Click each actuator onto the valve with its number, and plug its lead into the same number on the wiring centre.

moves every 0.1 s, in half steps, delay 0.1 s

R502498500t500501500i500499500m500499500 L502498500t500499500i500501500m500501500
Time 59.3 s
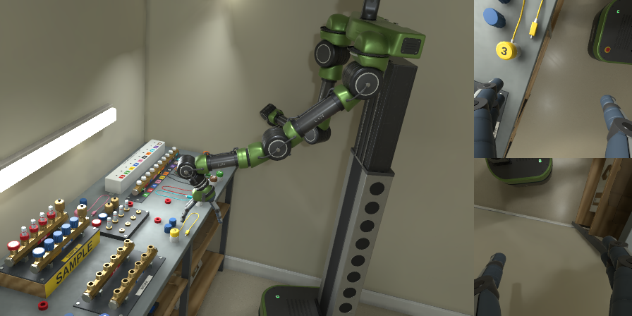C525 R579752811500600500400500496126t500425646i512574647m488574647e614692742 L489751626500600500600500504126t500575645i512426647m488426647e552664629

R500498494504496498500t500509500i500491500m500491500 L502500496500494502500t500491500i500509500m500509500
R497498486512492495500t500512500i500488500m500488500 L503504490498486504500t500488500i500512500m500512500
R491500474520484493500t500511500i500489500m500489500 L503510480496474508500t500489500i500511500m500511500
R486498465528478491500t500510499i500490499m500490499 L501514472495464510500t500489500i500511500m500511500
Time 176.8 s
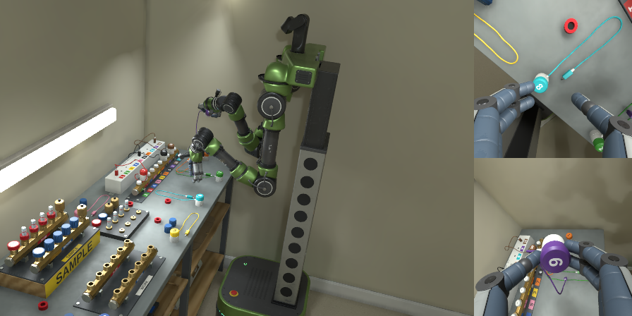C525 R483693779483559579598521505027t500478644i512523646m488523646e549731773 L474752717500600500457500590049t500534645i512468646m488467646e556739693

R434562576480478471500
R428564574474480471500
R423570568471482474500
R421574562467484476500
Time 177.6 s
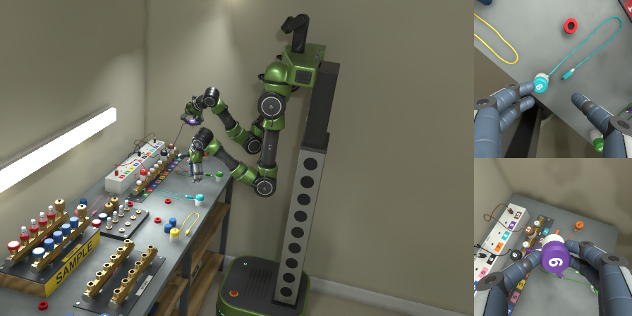C525 R460716798490581557598497522027t500478644i512523646m488523646e541731788 L474752718500600500457500590049t500534645i512468646m488467646e556739693

R422602536455500486500
R424606534453502486500
R424606532453504488500
R425608530453506490500t500533484i500465482m500467485
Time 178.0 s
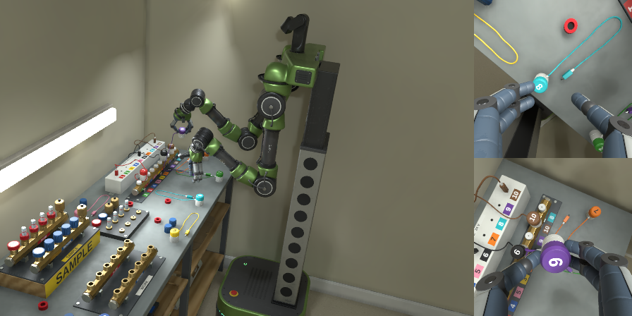C525 R448732803498593538597492523027t500478644i512523646m488523646e535729795 L474752718500600500457500590049t500534645i512468646m488467646e556739693

R427606530456508492500
R431602530458510494500
R441586527464510496500
R455564522470508500500
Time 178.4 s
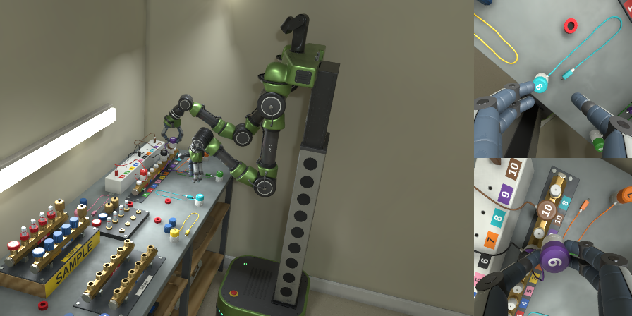C525 R436749808505599515597492522027t500478644i512522646m488522646e530726801 L474752718500600500457500590049t500534645i512468646m488467646e556739693

R473540515
hold
R496506502496502500500t500534483i500467483m500469485
hold
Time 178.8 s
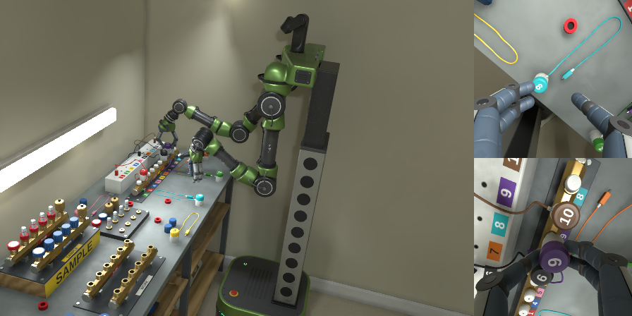C525 R430757810506600502598494519027t500478644i512522646m488522646e527724805 L474752718500600500457500590049t500534645i512468646m488467646e556739693

hold
hold
hold
R502498500
